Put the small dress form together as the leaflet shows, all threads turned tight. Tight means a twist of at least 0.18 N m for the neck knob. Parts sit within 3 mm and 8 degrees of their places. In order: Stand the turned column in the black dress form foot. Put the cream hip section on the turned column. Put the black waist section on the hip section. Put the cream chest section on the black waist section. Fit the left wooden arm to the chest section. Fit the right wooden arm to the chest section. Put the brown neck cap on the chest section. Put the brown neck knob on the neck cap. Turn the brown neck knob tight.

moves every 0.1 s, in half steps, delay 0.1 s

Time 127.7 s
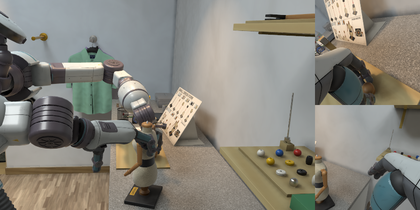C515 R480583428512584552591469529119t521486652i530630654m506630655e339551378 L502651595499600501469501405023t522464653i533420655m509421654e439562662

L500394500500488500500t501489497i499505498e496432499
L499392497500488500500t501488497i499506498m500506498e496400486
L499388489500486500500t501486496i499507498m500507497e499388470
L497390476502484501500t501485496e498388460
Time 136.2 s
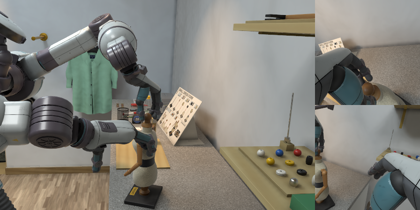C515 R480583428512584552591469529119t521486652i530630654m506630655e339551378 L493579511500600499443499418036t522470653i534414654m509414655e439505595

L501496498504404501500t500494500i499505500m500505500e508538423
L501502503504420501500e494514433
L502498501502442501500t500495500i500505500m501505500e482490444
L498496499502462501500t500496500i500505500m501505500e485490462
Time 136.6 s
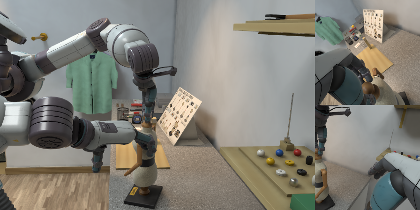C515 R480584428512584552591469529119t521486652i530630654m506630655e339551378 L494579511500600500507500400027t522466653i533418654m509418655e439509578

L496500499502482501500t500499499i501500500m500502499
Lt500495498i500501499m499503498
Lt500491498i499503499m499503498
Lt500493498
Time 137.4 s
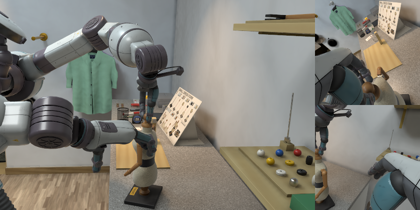C515 R480583428512584552591469529119t521486652i530630654m506630655e339551378 L494579511500600501520501402024t522463653i533419655m508419654e437508574

L499500502499574502500t500493499i499504499e508494559
L501498503498592499500t500492498i499505498m500503499e488456563
L499498502499604497500t501491498m500504499e480444576
L497498503500608500500i500504499
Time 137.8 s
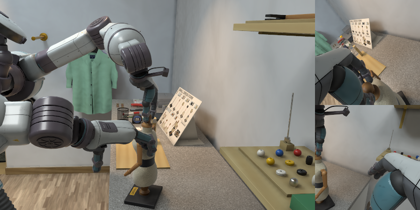C515 R480583428512584552591469529119t521486652i530630654m506630655e339551378 L494579511499600501471501404023t521464653i533420654m508420654e438506585

L499500504500610500500t501490498e504496613
L503500505498610499500t500491498
L501498503496610501500e503518629
L501498503496610501500
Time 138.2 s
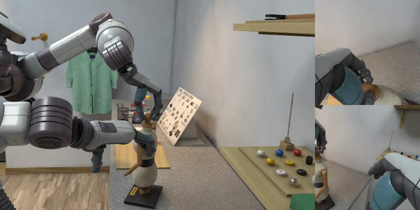C515 R480584428512584552591469529119t521486652i530630654m506630655e339551378 L493579511500600502412501453023t522463653i534420654m508420654e438503606

L501500503497608501500e504544621
L501500503497600501500
L504500501496594501500e505558590
L504500501496588501500
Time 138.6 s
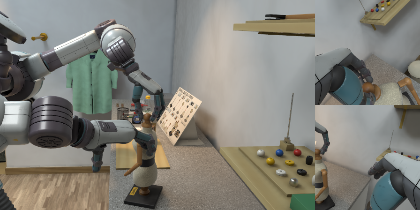C515 R480583428512584552591469529119t521486652i530630654m506630655e339551378 L493579511500600503404499527023t523463653i534420654m508420654e439511629

L502498501497582501500
L502500501497578503500
L504500499497578503500e519570519
L504498499497578503500
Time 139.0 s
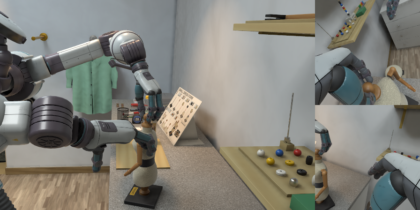C515 R480583428512584552591469529119t521486652i530630654m506630655e339551378 L493580511501600502436499577023t523463653i534420654m508420654e441524640

L503498499497578501500
L503498499499578502500t498491498
L503498497499572502500e525558460
L503498497499558504500
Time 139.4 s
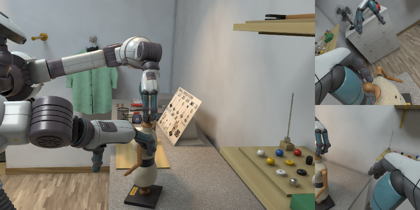C515 R480583428512584552591469529119t521486652i530630654m506630655e339551378 L493579511501600501487499599023t523463653i534419654m508420654e446539639

L501498498499534504500t499494498i499503499m500502499
L501500498501502503500t500498500i500501500m500501500
L501498498501472503500t500501500i500499500m500499500e491474516
L501498498499446502500
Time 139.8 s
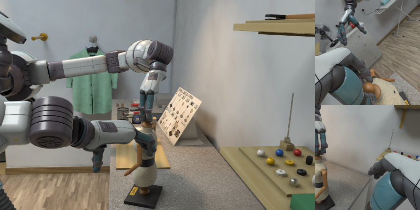C515 R480583428512584552591469529119t521486652i530630654m506630655e339551378 L493580511501600501513499599024t523464653i534420654m508420654e449545634

L498500499500430500500i500498500m500498500
L496500501500424500500t501500500m500498500
L496498499498424499500t501503500i500496500m500496500e471422520
L498500499498424499500t500505499i500496500m500495500
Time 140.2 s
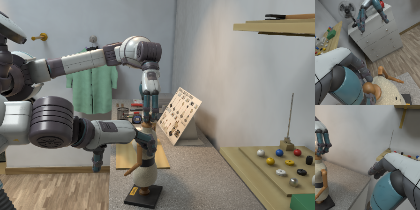C515 R480583428512584552591469529119t521486652i530630654m506630655e339551378 L493579511500600502468498595028t523466654i534418655m508418654e444534640

L499500497500422500500t499505499i500497500
L499504497500420500500t499502500e482430471
L501500498500416500500e489440457
L500500500501410498500t499500500m501500500
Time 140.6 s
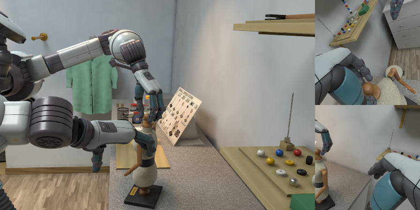C515 R480583428512584552591469529119t521486652i530630654m506630655e339550378 L493580511499600501423499564036t522471653i534414655m508414654e440519638

L501500498503404499500
L499500497503398499500t499500500e497446398
L499502496503392499500
L499500496503388499500e496462375
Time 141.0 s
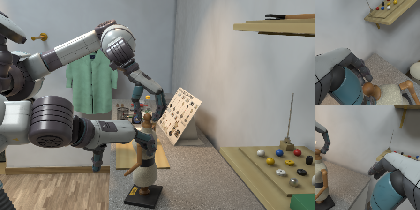C515 R480583428512584552591469529119t521486652i530630654m506630655e339551378 L493580511499600500400499503036t522471653i534414655m509414654e439508624

L501502498504388501500
L501498498504388501500e500496374
L501502498504388501500
L501502498504390501500e497512384
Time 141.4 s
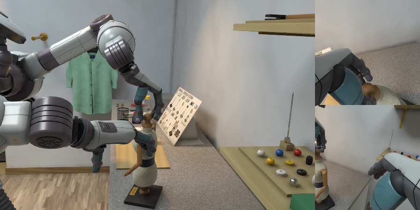C515 R480583428512584552591469529119t521486652i530630654m506630655e339551378 L493579511499600499428499431036t521471653i534414655m509414654e439504600

L501500498504394501500t500497500i500502500m500503500e505532405
L499496497504404501500t500494500i500505500m500505500e503532423
L498502499504420501500m500505500e495516431
L500500500502442501500t500495500i500505500m500505500e484492445
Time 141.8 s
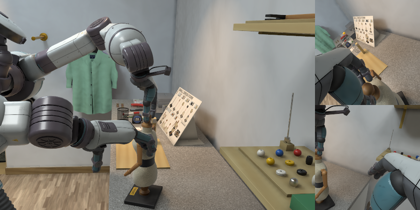C515 R480583428512584552591469529119t521486652i530630654m506630655e339551378 L494579511500600500494500400032t521468653i534416655m509416655e440509582

L498498499500462500500t500495500i500505500m500505500e487490462
L498498499499480502500t500497499i500501500m500502499
Lt500494498i499502499m499504498
Lt500492498i499502499
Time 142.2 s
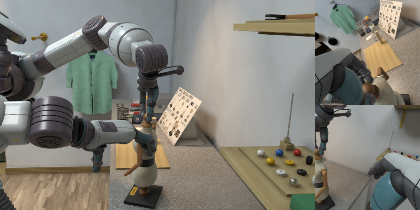C515 R480584428512584552591469529119t521486652i530630654m506630655e339551378 L494579511500600501525501403025t522465654i534420655m509419655e437508574

Lt500494498
L498498499500506500500t501493499i499504499m500504499
L498500499500518500500e503498511
L497500501500532500500e509504530
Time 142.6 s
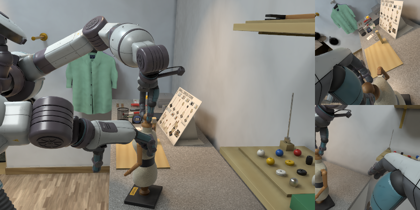C515 R480583428512584552591469529119t521486652i530630654m506630655e339551378 L494579511499600501524501403024t522464653i534420655m509419654e437508574

L497500501500554500500t499493498i500504499e520516548
L499500502500574500500t499492498i500505499m500504498e511498558
L499500502500592500500t499491498e487456561
L497496501499604497500t500490498i499505499m500505499
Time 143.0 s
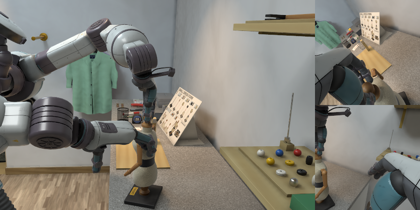C515 R480584428512584552591469529119t521486652i530630654m506630655e339551378 L494580511499600501488501401023t522464653i534420654m509420654e440510582

L497498503499610497500m500505498
L499498504498610499500t500490497
L501498504498610499500
L501498503498610499500
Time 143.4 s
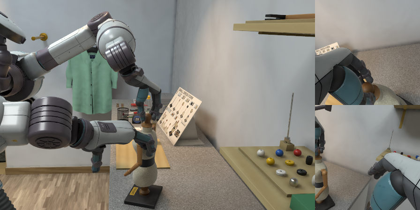C515 R480583428512584552591469529119t521486652i530630654m506630655e338551378 L493580511499600502423501436023t522463653i534420655m509420654e438503600

L499498502497610501500e502530626
L499498504497608501500
L501498503497602501500e503552608
L501498503496596501500
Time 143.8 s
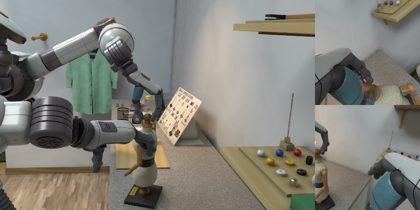C515 R480583428512584552591469529119t521486652i530630654m506630655e339551378 L493580511499600502400499509023t522464653i534421655m509420654e439508624

L501498503496588501500e507560571
Re503508499 L503498503497582501500
L502496501497580501500
L504498501497578501500
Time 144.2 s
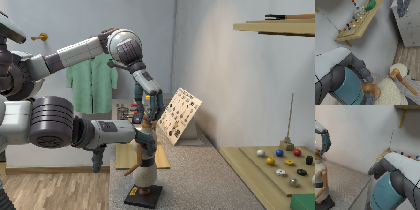C515 R480583428512584552591469529119t521486652i530630654m506630655e339551378 L493580511500600502426499567023t522464653i534421655m509420654e440520638

L504498501497578501500
L504498499497578501500e525572487
L504498499499578502500t498490498m500505499
L503498499499574502500
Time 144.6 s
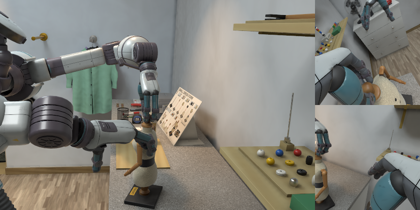C515 R480583428512584552591469529119t521486652i530630654m506630655e339551378 L493580511501600501473499596023t522464653i534421655m509420654e445536640

L503498497499558502500e522542457
L503498497499534502500t499493498i500503499m500503499
L503498499501502503500t500498500i500501500m500500499
L500498500501474503500t500500499i500499500m500499500
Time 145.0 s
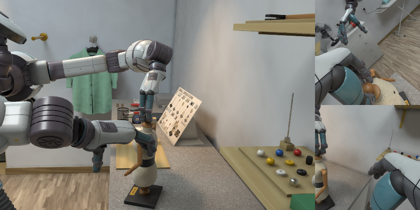C515 R480583428512584552591469529119t521486652i530630654m506630655e339552378 L493580511501600500514500599023t522464653i534421655m509420655e449545634

L500498500499446502500m500499500e480456536
L500500500500430500500t500500499i500499500m500499500
L498498499500424500500t501500500i500498500m500498500
L496502499500424500500t501503500i500496500m500496500
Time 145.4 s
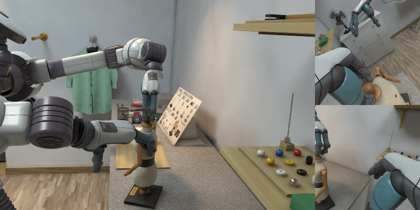C515 R480583428512584552591469529119t521486652i530630654m506630655e339551378 L494579511500600501482499598027t522466653i534419655m509419654e446537639

L498500499498422499500t500505500i499494500m500495500e473420506
L498500499499422497500i500496500
L498498499501422498500t499502500
L498500499500416500500
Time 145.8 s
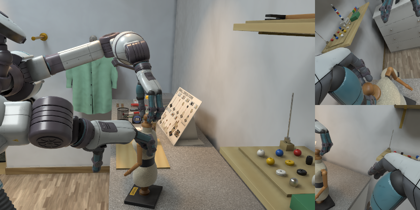C515 R480583428512584552591469529119t521486652i530630654m506630655e339551378 L493580511499600501433499575036t522470653i533414655m509414654e440522640

L501500498500410500500
L501502498503404499500
L501502496503396499500
L499500496503392499500e498454382
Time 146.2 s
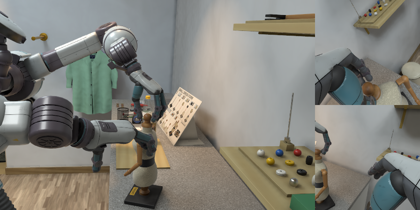C515 R480583428512584552591469529119t521486652i530630654m506630655e339551378 L493580511499600500402499521036t522471653i534414655m509414654e439511629

L499498496504390499500
L501498498504388499500e498478369
L501500498504388499500
L501500498504388501500e501510385
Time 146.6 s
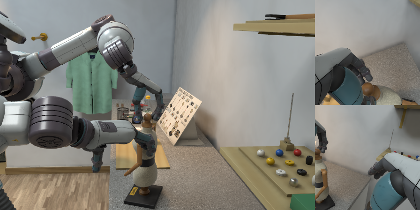C515 R480583428512584552591469529119t521486652i530630654m506630655e339551378 L493579511499600499416499446036t522471653i534414655m509414654e439504606

L501500498504390501500e495508385
L501498498504394501500t500498500i500503500m500502500e507534406
L498498499504404501500t500495500i500506500m500505500e507536427
L499504502503420503500e493514435
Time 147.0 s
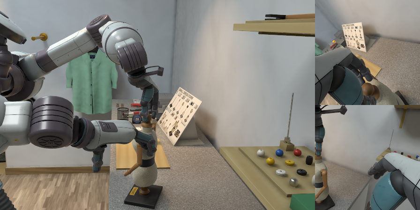C515 R480583428512584552591469529119t521486652i530630654m506630655e339551378 L494579511500600500477500403036t522470653i534414655m509414654e439507585

L500500500502442501500t500496500i500506500m500505500e482490444
L499498497502462501500t500497500i500504500m500505500e486492460
L498498499502480501500t500497500m500501500
Lt499500500
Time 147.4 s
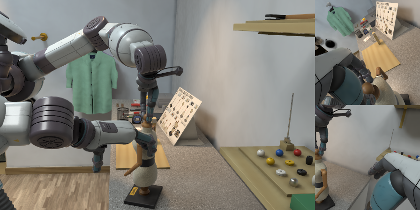C515 R480584428512584552591469529119t521486652i530630654m506630655e339552378 L494579511500600501522501402026t522466653i534420655m509419655e438509575

L500502500500500500500t500496499i499505498m500503498
Lt500492498i499506498m500505498
Lt501490497i499507498
L501500498500504500500t501490498m500505499
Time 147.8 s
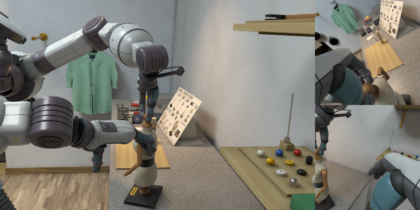C515 R480583428512584552591469529119t521486652i530630654m506630655e339552378 L494579511500600501525501403024t521465653i534421655m509420654e437509574

L500500500500516500500e505502512
L500500500500534500500t501491498e512508527
L497500501500554500500e522518551
L498500499500574500500e507492557
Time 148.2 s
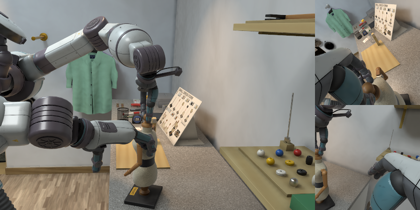C515 R480583428512584552591469529119t521486652i530630654m506630655e339552378 L494579511499600501513501401023t522464653i534421655m509420654e438509576

L499500502498592499500e487454561
L497498501498604499500
L497498501500608500500
L499500502500610500500
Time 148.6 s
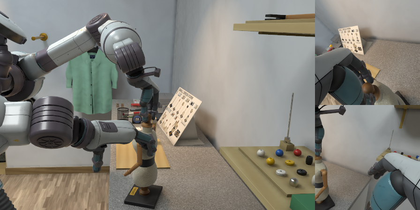C515 R480583428512584552591469529119t521486652i530630654m506630655e339552378 L493580511499600501453501412023t522464653i534422655m509420655e438504590

L499498502498610499500
L499498502496610501500e504520625
L499500502497608501500
L499498502497606501500e503544623
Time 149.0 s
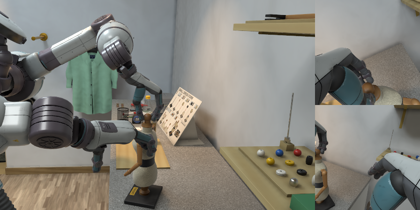C515 R480583428512584552591469529119t521486652i530630654m506630655e339552378 L493580511500600502404500471023t522464653i534422655m509420655e438505613

L499498502496600501500
L501498503496594501500e504558592
L501500503497588501500
L502498501497582503500
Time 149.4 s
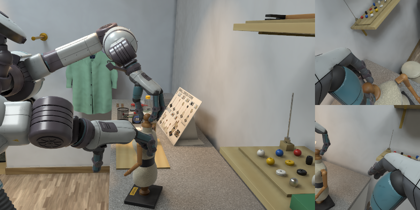C515 R480583428512584552591469529119t521486652i530630654m506630655e339551378 L493580511500600502409499542023t522464653i534422655m509420655e439514633

L502498501497578503500e516566536
L502498501497578503500
L502498501497578501500
L502498501499578504500
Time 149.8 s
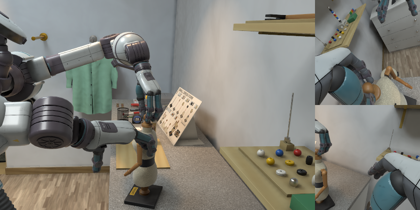C515 R480584428512584552591469529119t521486652i530630654m506630655e339552377 L493580511501600502448499585023t522464653i534422655m509420655e442528641

L502498501499578502500e526566471
L503498499499572502500
L501498498499556502500
L500500500501534504500t499494499i499504499m500503499
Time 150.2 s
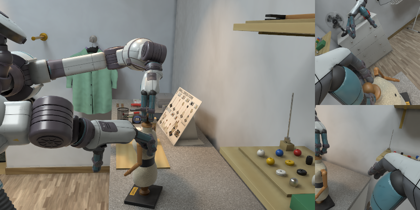C515 R480583428512584552591469529119t521486652i530630654m506630655e339551378 L493580511501600501500499600023t523465653i534421655m509421655e447542637

L500498500501504503500t500498500i500501500m500501500
L500498500501474503500t500501500i500499500m500499500e490474518
L499498502500446500500
L499500502500430500500i500499500m500498500
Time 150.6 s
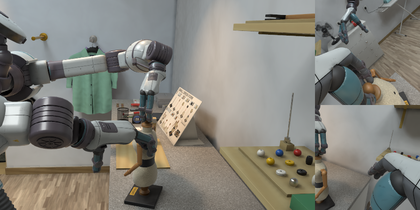C515 R480584428512584552591469529119t521486652i530630654m506630655e339551378 L493580511500600501507499600025t523466653i535421655m509420655e448543635

L497500501500424500500t500501500i500499500m500498500
L498500499500422500500t500504500i500496500m500496500e471422518
L498500499498422499500t500505500i499492500m500494500
L498500499499422497500t499504500m500496500
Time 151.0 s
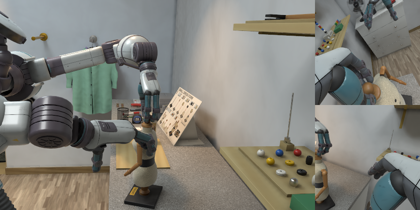C515 R480583428512584552591469529119t521486652i530630654m506630655e339551378 L493580511499600502456498590029t523467653i535419655m509418655e443530641

L498504499500422500500t499501500i499497500e481430473
L501500498500418500500e489440455
L501500498503410499500i500502500
L501500498503404499500
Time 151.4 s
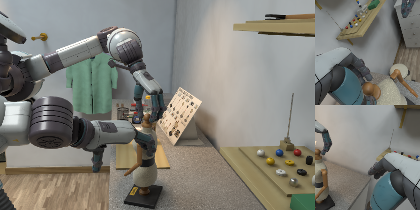C515 R480584428512584552591469529119t521486652i530630654m506630655e339552378 L493580511499600500415499552037t522471653i534413655m509414655e439516636

L499500497503396499500
L499502497503392499500e497454384
L499500496503390499500
L501500496504388499500e499480370
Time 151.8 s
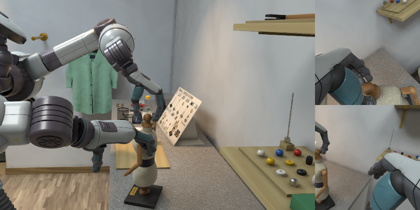C515 R480583428512584552591469529119t521486652i530630654m506630655e339552378 L493580511499600499401499483036t522471653i534414655m509414655e439507618

L501502498504388499500
L501500498504388499500e502510381
L500504500504390501500e496510386
L501500498504394501500t500498500i500504500m500503500e505532405
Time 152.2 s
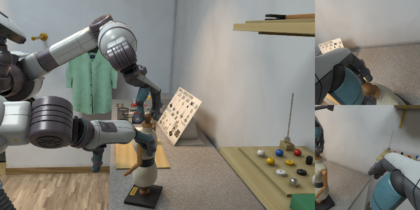C515 R480583428512584552591469529119t521486652i530630654m506630655e339551378 L493580511500600499443499418036t522470653i534414655m509414655e439506595

L501498498504404501500t500495500i500507500m500506500e505536424
L500504500503420503500e494516433
L500498500502442501500t500495500i500506499m500506499e482488446
L498496499502462501500t500496500e486492464
